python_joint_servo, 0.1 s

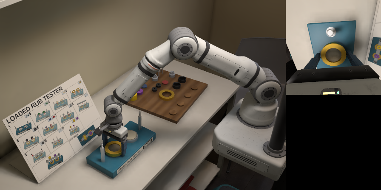R joints -42 54 88 0 38 -49, 509 409 65, 1 0 -100, 100 2 1, 89. Torso joints 537. Base. Camera -286 1307 1203, 47 -66 -58, -81 -59 1
arm.servo_j([-0.739, 0.936, 1.529, -0.002, 0.669, -0.855])
arm.gripper.move(0.089)
torso.move(0.537)
base.move(0.000, 0.000, 0.000)

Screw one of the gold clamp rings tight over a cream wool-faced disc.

arm.servo_j([-0.741, 0.936, 1.529, -0.010, 0.670, -1.347])
